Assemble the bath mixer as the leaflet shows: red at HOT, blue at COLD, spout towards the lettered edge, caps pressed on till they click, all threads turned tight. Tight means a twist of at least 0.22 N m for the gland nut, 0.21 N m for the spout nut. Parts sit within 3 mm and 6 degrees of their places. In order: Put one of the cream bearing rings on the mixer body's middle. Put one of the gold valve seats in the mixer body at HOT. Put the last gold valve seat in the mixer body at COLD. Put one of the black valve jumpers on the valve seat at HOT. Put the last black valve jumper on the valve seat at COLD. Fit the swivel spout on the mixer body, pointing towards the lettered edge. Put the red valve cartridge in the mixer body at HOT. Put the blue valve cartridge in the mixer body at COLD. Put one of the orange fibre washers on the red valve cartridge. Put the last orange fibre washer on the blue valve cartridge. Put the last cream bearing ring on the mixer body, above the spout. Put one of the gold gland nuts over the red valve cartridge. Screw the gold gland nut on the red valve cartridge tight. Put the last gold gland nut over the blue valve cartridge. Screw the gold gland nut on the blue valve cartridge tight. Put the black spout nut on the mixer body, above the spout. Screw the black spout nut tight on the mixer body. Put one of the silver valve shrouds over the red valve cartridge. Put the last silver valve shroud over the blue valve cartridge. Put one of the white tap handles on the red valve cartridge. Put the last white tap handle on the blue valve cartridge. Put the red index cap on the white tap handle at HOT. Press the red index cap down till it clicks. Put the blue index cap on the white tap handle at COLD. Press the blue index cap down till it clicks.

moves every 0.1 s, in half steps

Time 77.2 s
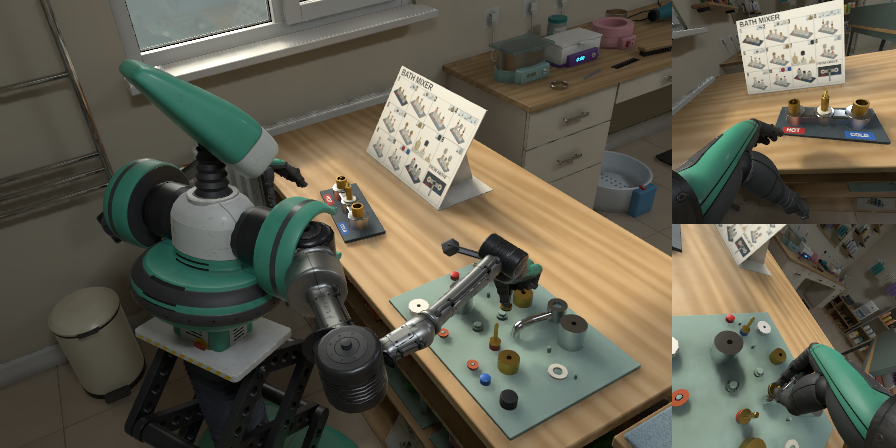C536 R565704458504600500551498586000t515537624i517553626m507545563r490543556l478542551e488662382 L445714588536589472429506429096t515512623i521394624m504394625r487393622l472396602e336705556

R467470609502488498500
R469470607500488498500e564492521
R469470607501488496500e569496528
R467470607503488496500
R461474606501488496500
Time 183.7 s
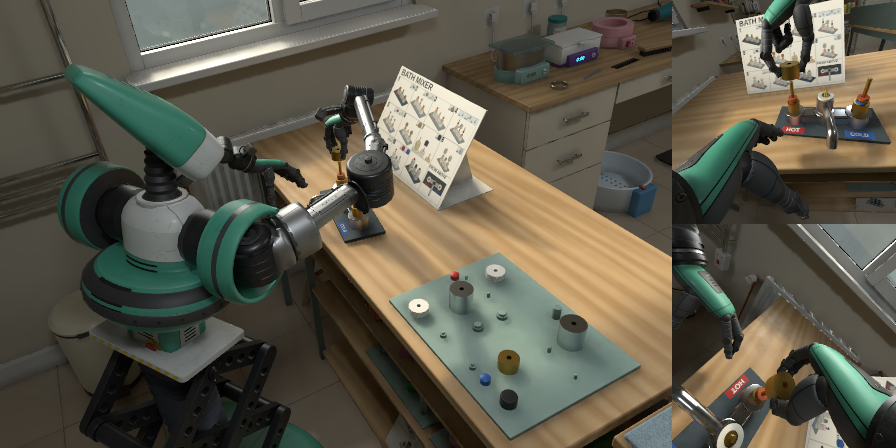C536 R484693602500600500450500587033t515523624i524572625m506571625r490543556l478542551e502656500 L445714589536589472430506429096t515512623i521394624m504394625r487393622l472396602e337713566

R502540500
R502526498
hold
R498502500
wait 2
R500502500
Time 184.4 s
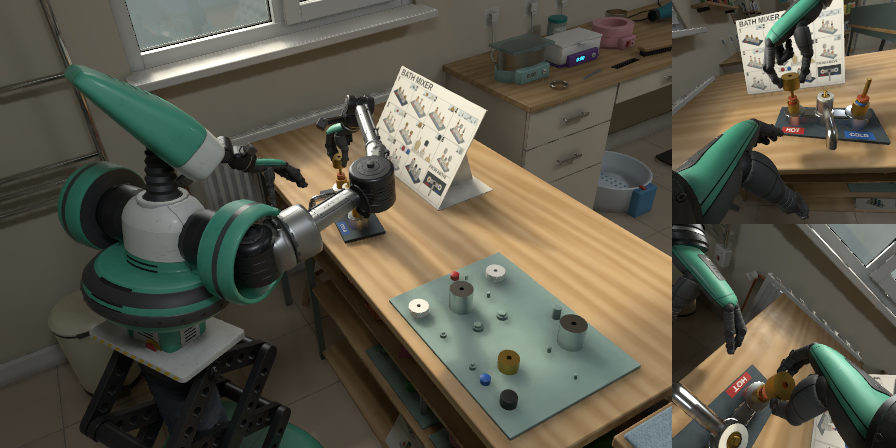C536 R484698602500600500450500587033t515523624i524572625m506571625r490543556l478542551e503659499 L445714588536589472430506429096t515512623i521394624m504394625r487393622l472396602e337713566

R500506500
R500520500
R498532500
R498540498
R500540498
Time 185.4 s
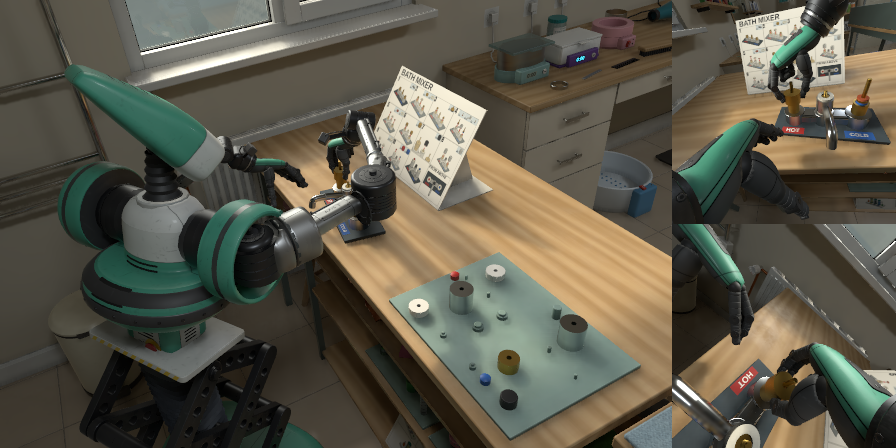C536 R484709602500600500450500587033t515523624i524572625m506571625r490543556l478542551e503664499 L445714588536589472430506429096t515512623i521394624m504394625r487393622l472396602e337713566

hold
hold
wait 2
R500500500
R500504500
R498508500
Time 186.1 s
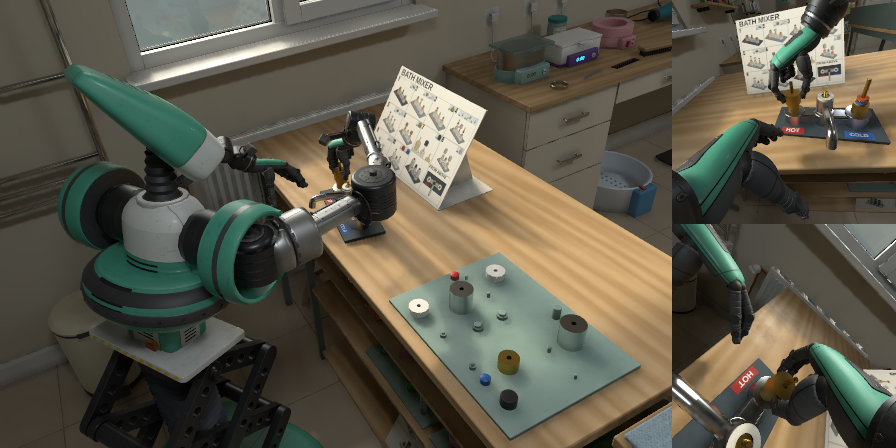C536 R484710602500600500450500587033t515523624i524572625m506571625r490543556l478542551e503664499 L445714588536589472430506429096t515512623i521394624m504394625r487393622l472396602e337713566

R498506498
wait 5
R500500498
hold
hold
R498500498498536500500t501518496i498490498m500490496e510476485
R499500496498572500500t501519495i498489498
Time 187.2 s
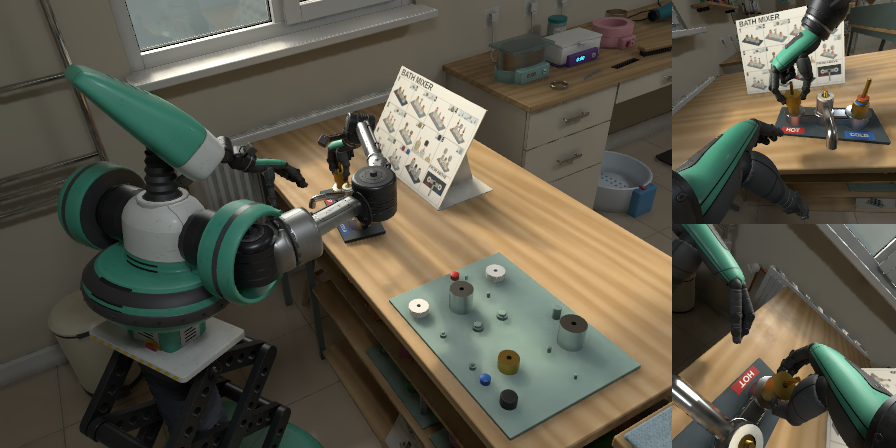C536 R484710602500600500457500590033t515523624i524571625m506571625r490543556l478542551e504663498 L445714588536589472430506429096t515512623i521394624m504394625r487393622l472396602e337713566

R497500495500592500500
R497500495500594500500
R496500497498596500500e486472514
R496500497498604500500
R496500497498612500500
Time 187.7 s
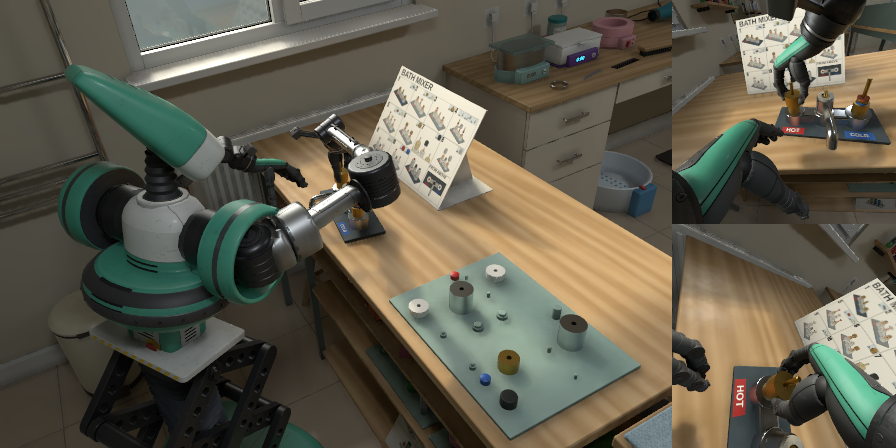C536 R484710602499600500536501593033t514524624i523572626m507572625r490543556l478542551e503654498 L445714589536589472430506429096t515512623i521394624m504394625r487393622l472396602e337713566

R496500497498614498500
R496502499498614498500t504518496e428492573
R496502499498614498500
R496502499498614498500t502512498i499492499m500493498
R496502501498606500500t500503500i500498500m500499500
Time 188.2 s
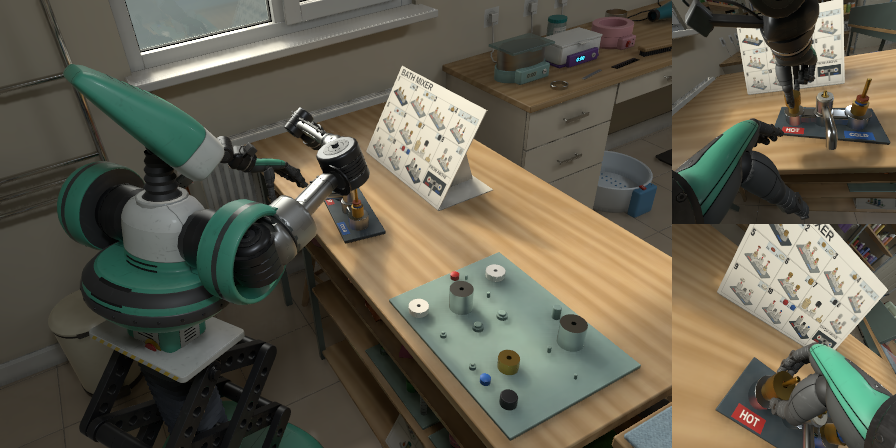C536 R484710602500600501598500522033t515523624i523572626m507571625r490543556l478542551e486654515 L445714588536589472430506429096t515512623i521394624m504394625r487393622l472396602e337713566

R497500504498594500500t499500500i500501500m500501500
R498500500498542500500t500499500i500502500m500502500e449526531
R496500497498474500500i500503500m500502500
R501500496500424500500t501498500i500503500m500502500
R500498498502400500500i500503500m500502500
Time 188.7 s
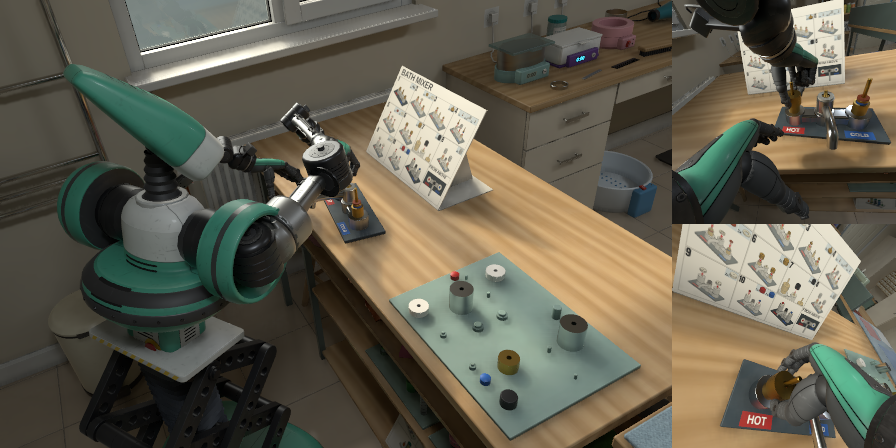C536 R483710602500600500600500508039t514521624i524575626m507575625r490543556l478542551e482658518 L445714588536589472430506429096t515512623i521394624m504394625r487393622l472396602e337713566

R500496498502390502500i500501500m500502500
R498496500500386502500t500498500m499500500r500499502l500499501
R498498498500386502500m500499500l500500503
R498500500502386502500m500499500r500498506l500499504
R502498500504388503500r500499503l501497504e546520444
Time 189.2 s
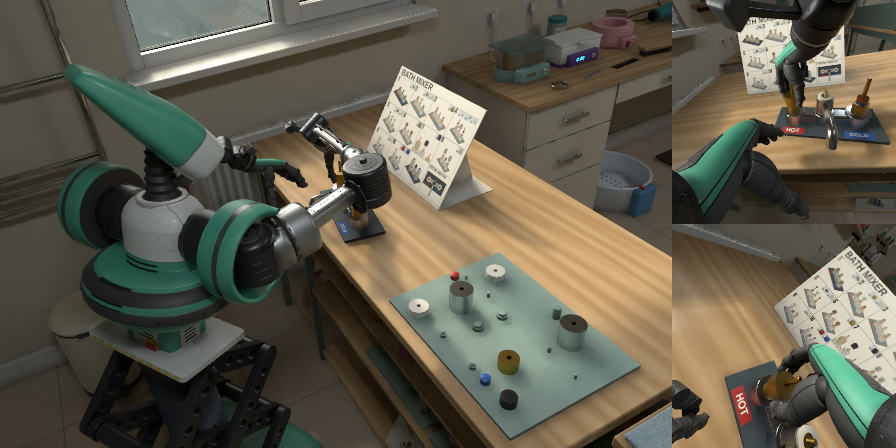C536 R483710602500600499550501586042t514518624i524576626m506576625r490542559l478541554e502659501 L445714588536589472430506429096t515512623i521394624m504394625r487393622l472396602e336713566

R502498500504394503500l501498503
R502496500502400502500r500500502l501499503
R502500500502402502500r499500503
R502500502502402502500t501501500i500498500r500499505l500500503
R502500502502400502500t501505500i500494500
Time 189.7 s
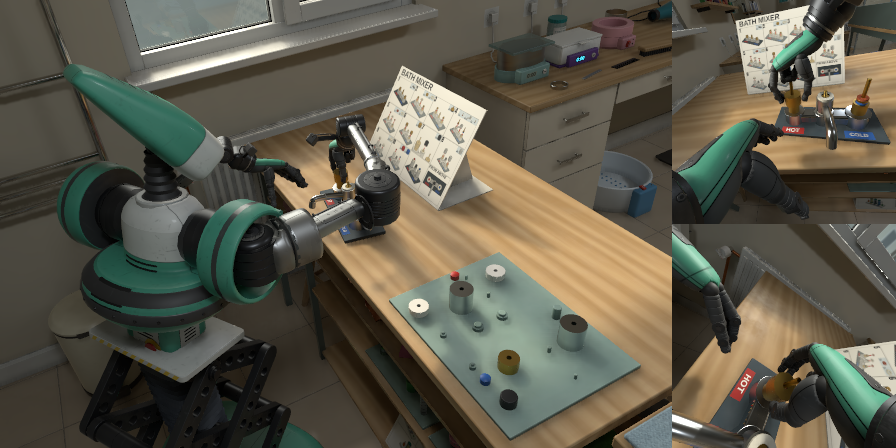C536 R484710602500600499465501594042t514518624i524576626m506575625r490541564l479539558e504666497 L445714588536589472430506429096t515512623i521394624m504394625r487393622l472396602e336712566

R502500502500398500500i500494500
R500500500502414500500t500505500i500494500m500501500
R498500500502450500500t500502499i500497499m500499500
Rt499511498i499494499m500495499r500500498l501500498
Rt500519496i499492498m500491498r500500497
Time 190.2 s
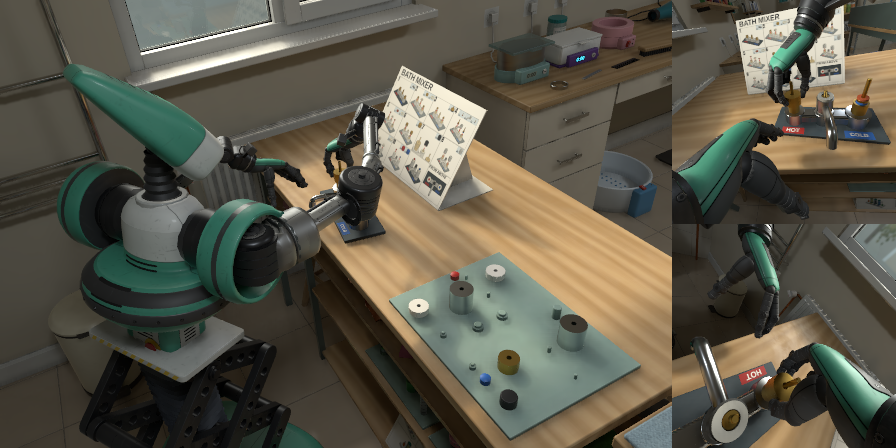C536 R483710602500600500420500560036t516521624i524571626m506574625r490540565l479539559e495669508 L445714588536589472430506429096t515512623i521394624m504394625r487393622l472396602e336712566

Rt500521495i499490498m500492498l501500497
R500500502498506500500t500521495i499488497m499492498r500500497
R500500502498538500500r500500497l501500497e531496468
R500498500500576500500
R500498500502598500500r500500497l500500498
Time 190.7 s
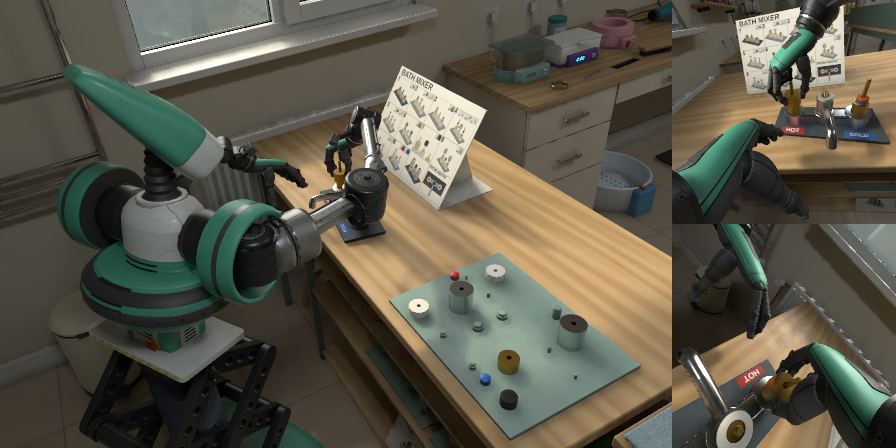C536 R484710602500600499437501578033t515523624i525570625m506571624r491540561l479539555e500668502 L445714588536589472430506429096t515512623i521394624m504394625r487393622l472396602e336713566

R498500500502602500500m500493498l500500498e539464451
R498500500500600500500t502521494r499501497l500500498
R498500500500598502500e505474493
R498500502500600502500l500501499
R498500502500606500500
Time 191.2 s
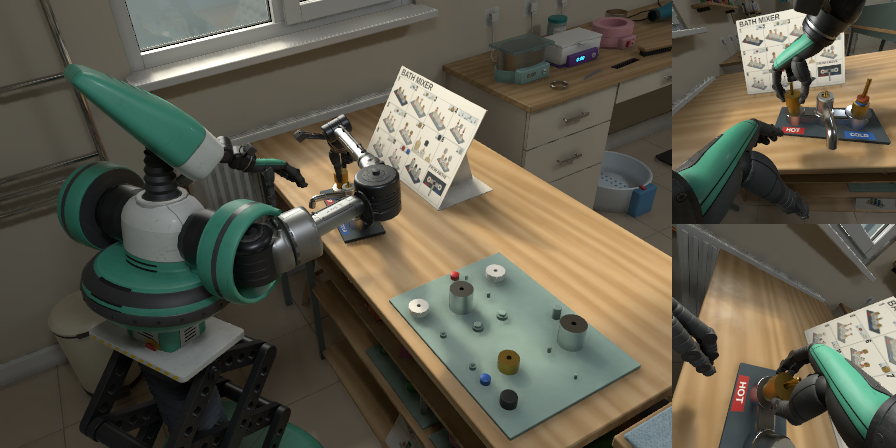C536 R483710602499600500518500598032t513523624i525570625m506572625r490541558l479540552e505662497 L445714588536589472430506429096t515512623i521394624m504394625r487393622l472396602e336713566

R500500502498612500500t504520495r500501499l500501499
R500500502498616500500
R500500502498616500500e429492573
R500502500498616498500m500492498r500501499l500501499
R502500500496612497500t503514497i498493499m500495499e400494579
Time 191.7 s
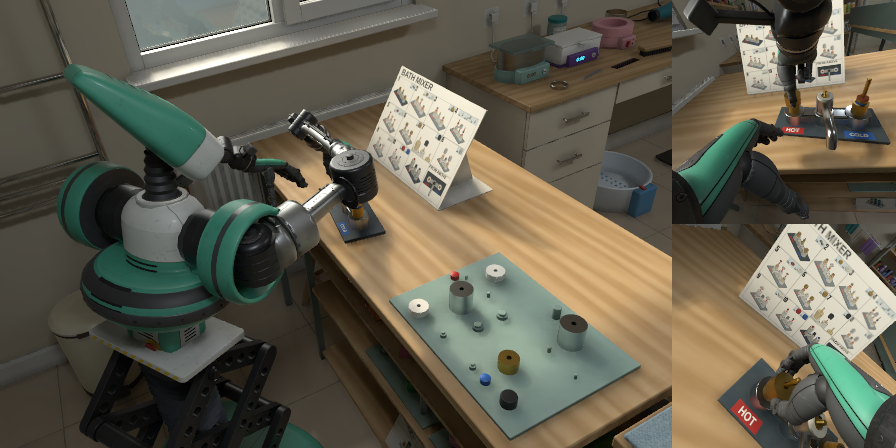C536 R483710603499600501591500541033t514523624i525570625m506572625r490542557l478541551e491660511 L445714588536589472430506429096t515512623i521394624m504394625r487393622l472396602e337712566

R502500500496604499500t501503500i500498500m500499500l500500501
R502500502498594500500t500499500i500501500m500501500r500499501l500499501
R500502500498548500500t500499500i500502500m500502500
R499502496498482500500t500499500i500503500m500502500
R499500494500430500500t500498500i500503500m500502500e585484453
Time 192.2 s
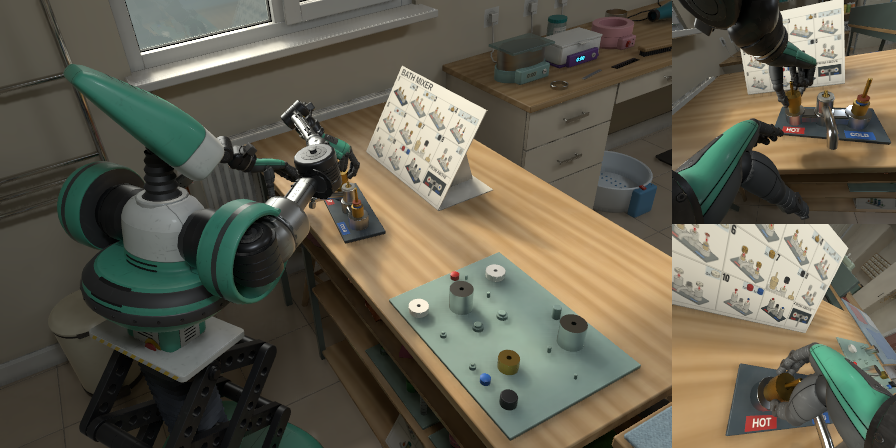C536 R483710603500600500600500490037t514521625i524572626m506574625r490541557l478540552e476661521 L445714589536589472430506429096t515512623i521394624m504394625r487393622l472396602e337713566

R499498494500404502500t500497500i500504500m500503500
R499500496500392502500m500501500
R496500497500386502500t500498500m500499500e589494425
R496498497500386502500t501499500i500501500r500499504l501500502
R498498498500386502500l501499505
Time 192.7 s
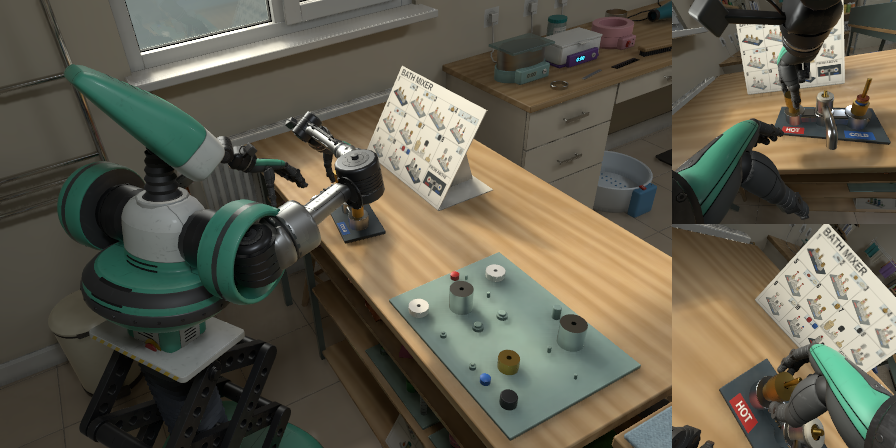C536 R483710602500600499570500572043t514518625i524576626m506575625r490541558l478540552e498658505 L445714588536589472430506429096t515512623i521394624m504394625r487393622l472396602e336713566

R500498498502386502500e548516442
R500498498504390503500i499500500m500501501r500500505
R500494500504396503500l500500502
R502500500502400502500
R504500503502400502500r500500502l500500502
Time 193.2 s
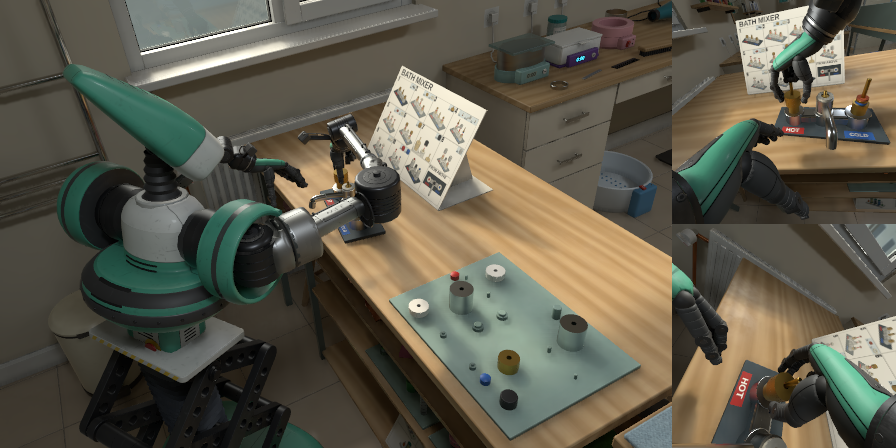C536 R484710602501600499485501599043t514518625i523576626m506576626r490540565l478539558e505664496 L445714588536589472430506429096t515512623i521394624m504394625r487393622l472396602e336712566

R502500502502400502500t501506500i500494500m500494500
R502498500502398502500
R500498500502408500500i500494500m500494500
R498498500502444500500t500501499i500497499m500498499
R498500500500478500500t500509498i500493498m500495498r500500499l501500499
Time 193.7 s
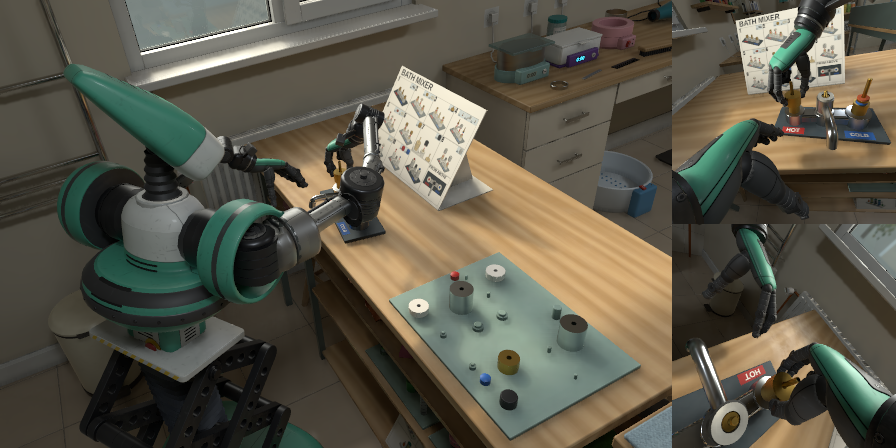C536 R484710602500600500421500561036t515520625i524571626m506571626r490540566l478539559e495669508 L445714589536589472430506429096t515512623i521394624m504394625r487393622l472396602e336712566

Rt501518496i499491498m500493497r500500497l501500497
Rt501522495i499490498m500491497
R500498498500502500500r500500497
R500498500500530500500i499489498m500491497r500500497l500500498e530496470
R500498500500570500500l500501498
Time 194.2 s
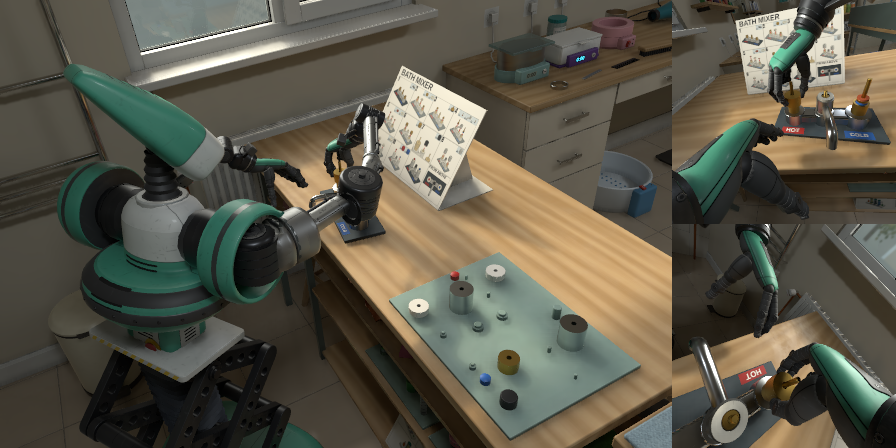C536 R484710602500600500424500565033t515522624i524571625m506570625r490540562l479539556e496669507 L445714589536589472430506429096t515512623i521394624m504394625r487393622l472396602e337713566

R498498498500596500500r500500497l501501498
R498498498500602500500i498489497r500500497l500501498
R496500497500600500500e523460467
R496500499500598500500t503520495m500490497r500501498l500500498e508470489
R496500499500600500500
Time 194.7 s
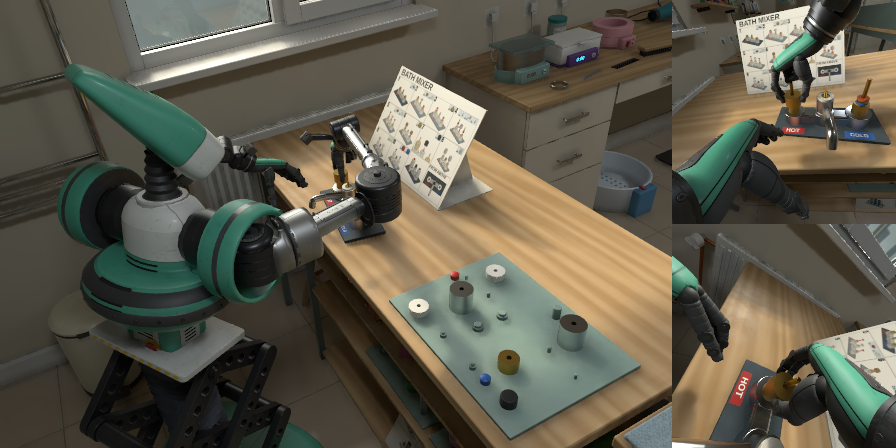C536 R484710602500600500498500600033t513523624i524571625m506571625r491540558l479541553e506663496 L445714589536589472430506429096t515512623i521394624m504394625r487393622l472396602e336712566

R496500499500606500500
R498500500498610500500t505520495r499501499l500501499
R498500502498614500500
R498500502498616498500
R498500502496616497500t505520495r500501499e415494579
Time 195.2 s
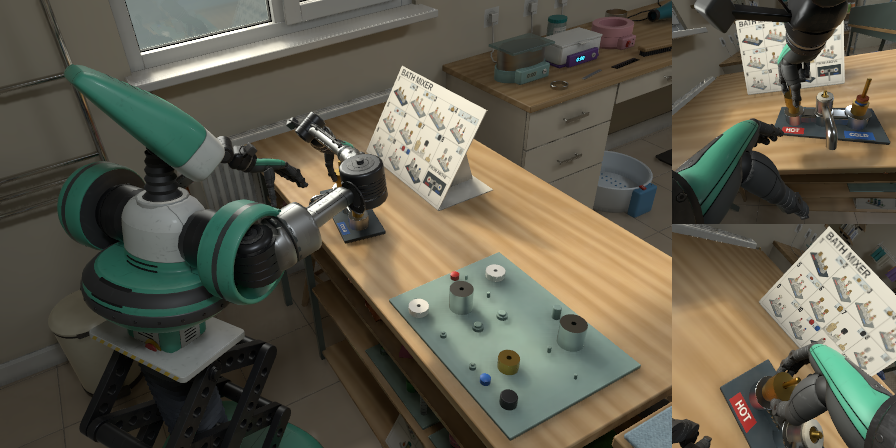C536 R484710602499600501580500561033t514523624i524571625m507571625r490541557l478541551e497660507 L445714588536589472430506429096t515512623i521394624m504394625r487393622l472396602e337713566

R498500502496614497500t504515497i498492499m500493498e403494576
R500500502496606499500t501505499i499497499m500498499
R500500502498596500500t499500500i500501500m500501500r500499500
R500500502498560500500t500499500i501502500m500502500
R498500500498494498500t501499500i501503500m500502500e502494498
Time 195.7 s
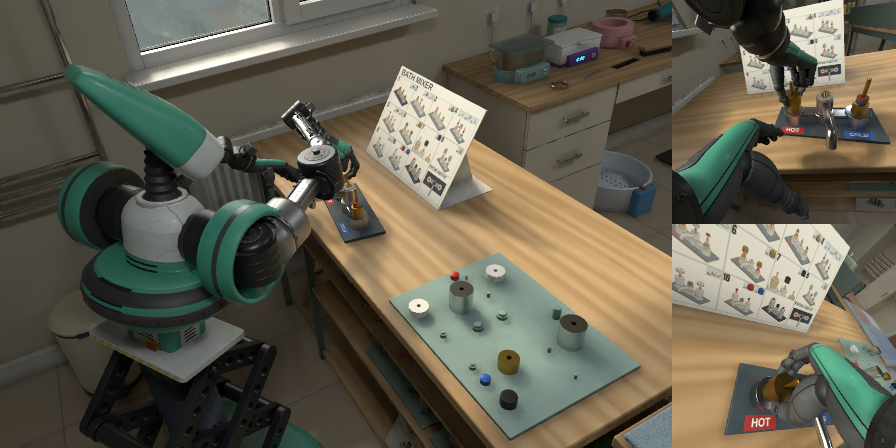C536 R484710603499600501599501484037t512520624i524572625m506573625r490541556l478541551e474661522 L445714588536589472430506429096t515512623i521394624m504394625r487393622l472396602e337713566

R499500496498440500500t501498500i500503500m500502500e568484463
R499500494500408500500t501497500i500503500m500502500
R499498496500396502500m500502500
R496498497500388502500r500500503l500499501e589494427
R498498498500386502500t501500500r500499503l500498505
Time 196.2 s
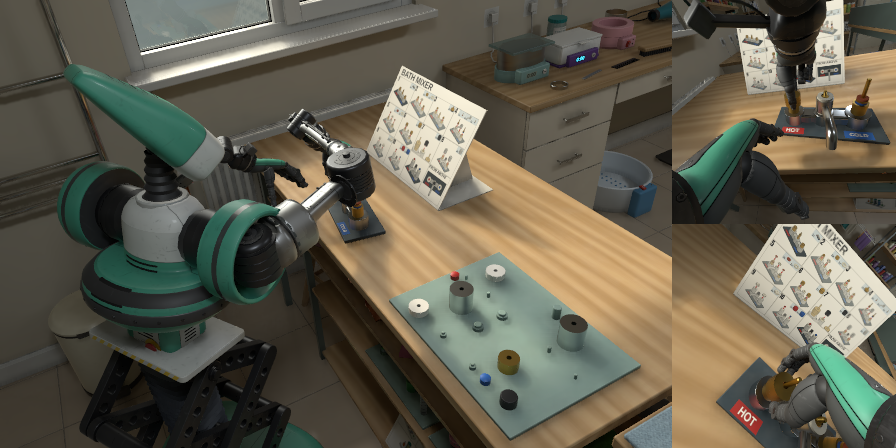C536 R483710602500600499584500554043t514518624i524575625m506576625r490541557l478541551e494659509 L445714588536589472430506429096t515512623i521394624m504394625r487393622l472396602e336713566

R498498498502386502500i499500500r500499507l500499504
R500498498502386502500l500499503e553516439
R500498500502390502500l500500502
R502498500502396500500r500500502
R502498500502400502500r500500502l501500502
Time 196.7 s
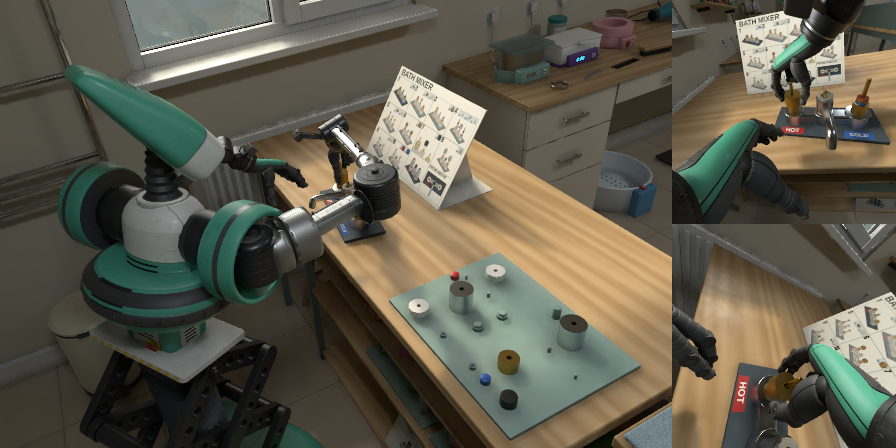C536 R483710602501600499505501600043t515518624i523575625m506576625r490540564l478540557e505663496 L445714588536589472430506429096t515512623i521394624m504394625r487393622l472396602e337713566

R504498501502402502500
R502498502502400502500t500504500i500496500m500496500l501499503
R502500502502398502500t500505500i500495500m500495500
R500500502500404502500t500505500i500495500m500495500
R500502500500436502500t500505500i501500500m500499500
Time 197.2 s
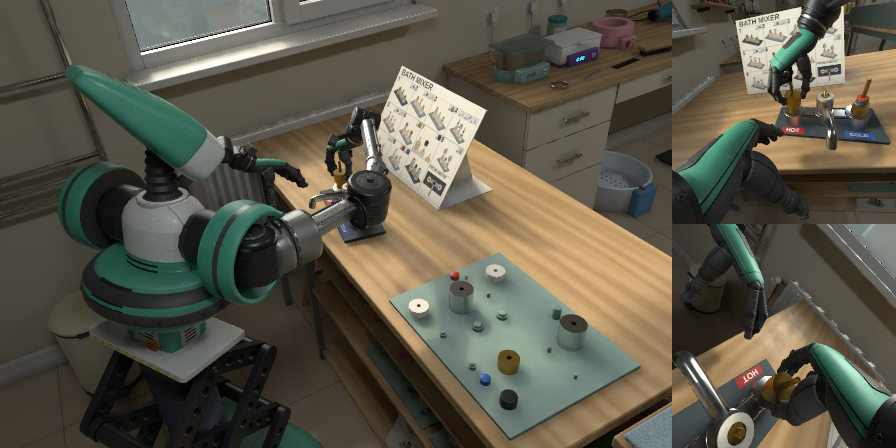C536 R484710602500600500428500570036t515521625i524572626m506573626r490540566l479539560e498670505 L445714588536589472430506429096t515512623i521394624m504394625r487393622l472396602e337713566

R498500500502472500500t500505499i500498499m500497499
Rt500513497i499495499m500495498r500501498l500500498
Rt501520495i499491498m500491497r500500497l501500497
Rt500520495i499491498m500491497
Rt500520495i499490498m500490497r500500497l501500497
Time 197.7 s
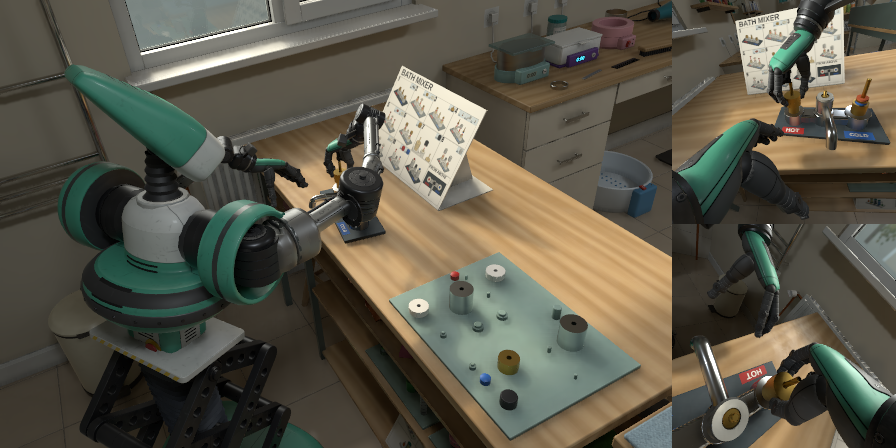C536 R484710602500600500420500560033t516522624i524571625m507571625r490540563l479539557e495670508 L445714588536589472430506429096t515512623i521394624m504394625r487393622l472396602e337713566

R500498500498508500500r500500497e505492495
R500498500498542500500l500500497e533492464
R500498500500580500500r500500497
R498498500502600500500
R498500500502600500500r500501497l500501498e536466455
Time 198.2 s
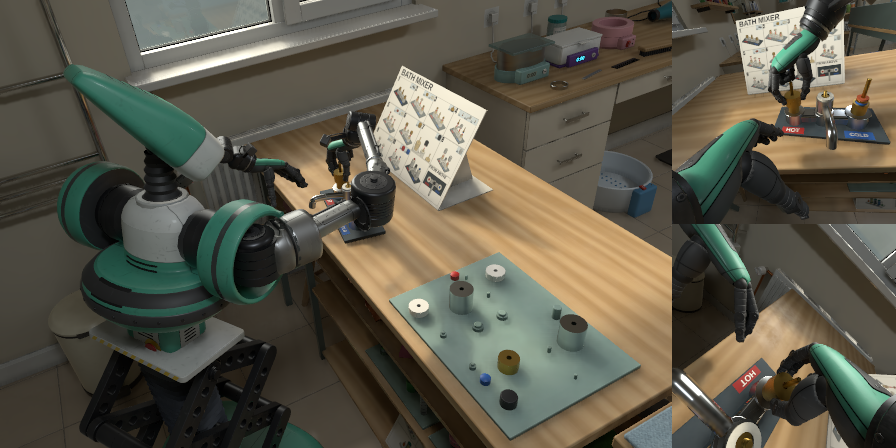C536 R484710602500600500454500589033t515522624i524570625m507571625r491540559l479539554e503668499 L445714588536589472430506429096t515512623i521394624m504394625r487393622l472396602e336713566

R498500500500598500500
R498500500500598502500e503478496
R498500500498602502500t503521495m499490497r499501499l500501499
R498500500498608500500
R498500500498612500500
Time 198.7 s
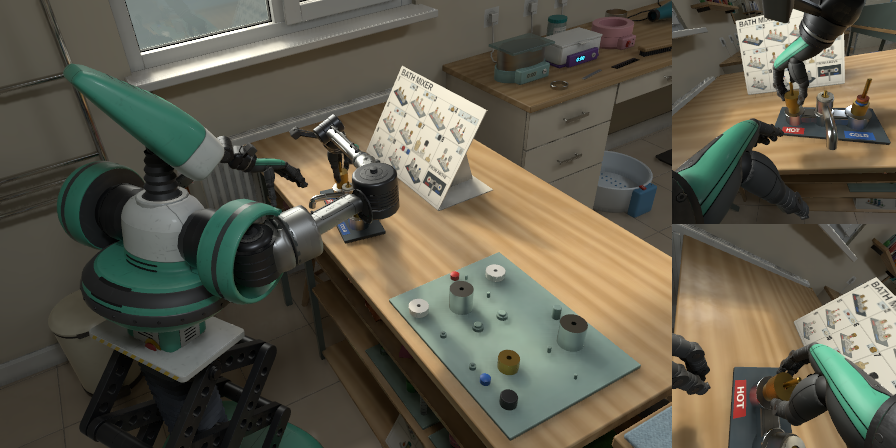C536 R484710602499600500538500593033t514523624i524570625m506572625r490541557l479540552e503661499 L445714588536589472430506429096t515512623i521394624m504394625r487393622l472396602e336712566

R498500502498614500500t503520495r500501499l500501499
R500500502498616500500e429492573
R500502500498616498500
R500502500496612497500t502512497i499495499m500494498e401494575
R500500500496602499500t500502500i500499500m500499500
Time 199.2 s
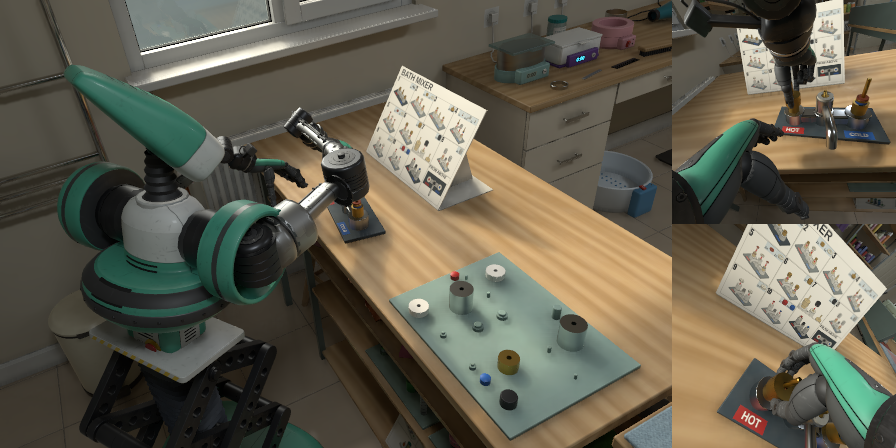C536 R484710603500600501598500521033t514522624i524570625m506571625r490542556l478541551e486660515 L445714588536589472430506429096t515512623i521394624m504394625r487393622l472396602e337713566

R500500500498592500500t500499500i500501500m500501500
R500502498498542500500i500502500m500502500
R499502496498476500500t501499500i500503500m500502500
R499500496500426502500t501498500i500503500m500502500e585484455
R499498496500404502500t500497500i500503500m500503500
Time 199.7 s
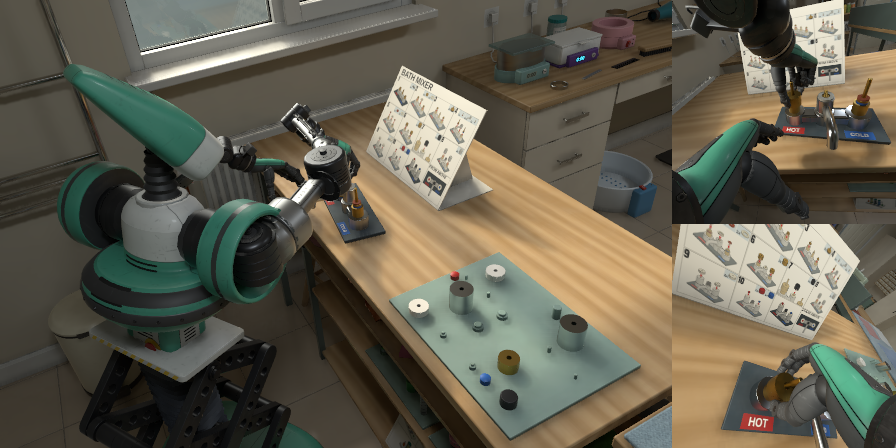C536 R483711603500600500600500507039t514520625i524573625m506574625r490542556l478541551e482660518 L445714589536589472430506429096t515512623i521394624m504394625r487393622l472396602e336713566

R499498496500392502500m500501500
R498498498500386502500t500498500r500499502l500499502e587496425
R498500498500384502500i500501500r500499504l500499503
R498498498502384502500t501500500l501497504
R499500496502386502500r500499506l501499505e548518442
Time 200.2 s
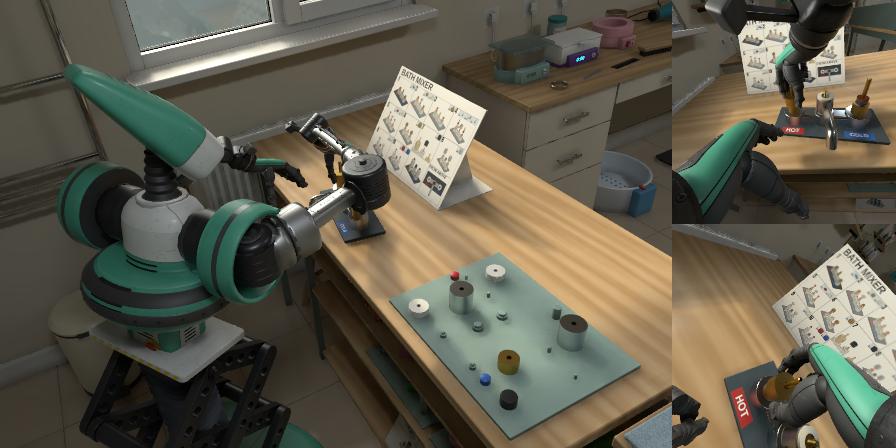C536 R483711602500600499552501585043t514517624i524575625m506576625r490541559l478540554e501660501 L445714588536589472430506429096t515512623i521394624m504394625r487393622l472396602e336713566

R500498498504392503500
R502498500502398500500r500500504l500500503
R502498500502400502500r500500502
R502498500502400502500r500500502l500500502
R502500500502400502500t500505500i500496500m500495500
